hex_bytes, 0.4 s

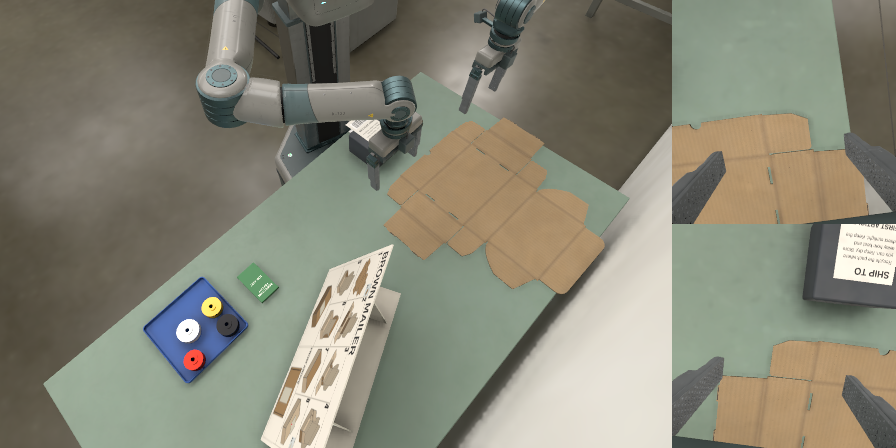R 110 870 623, 6 100 6, 73 -9 68, 128. L 366 870 860, -7 100 -6, 73 9 68, 128. Base. Camera 1000, -4 88 47, 100 5 0

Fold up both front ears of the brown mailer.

7FF7FB8568008008000007FE80A851800800800000800800800
